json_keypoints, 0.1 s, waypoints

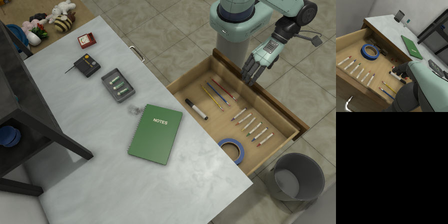R 185 302 183, 13 1 -99, 99 6 13, 96, tips 15 -12 123, 21 106 124, 4 106 125, -13 106 122, -28 104 102. Camera 697 554 940, -17 -42 -89, -80 59 -12
{"arm": {"points": [168.9, 300.7, 302.0, 127.5, 297.8, 175.4, 242.2, 305.4, 190.8], "thumb": [15.1, -12.3, 123.0], "index": [21.0, 105.6, 124.3], "middle": [4.0, 106.2, 125.1], "ring": [-12.5, 106.4, 121.6], "little": [-28.1, 104.4, 102.2]}}

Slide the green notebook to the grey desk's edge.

{"arm": {"points": [250.6, 295.5, 307.6, 213.3, 291.7, 179.7, 327.0, 304.3, 198.8], "thumb": [14.9, -12.0, 123.1], "index": [20.9, 104.7, 124.5], "middle": [4.0, 105.7, 125.3], "ring": [-12.5, 106.2, 121.6]}}
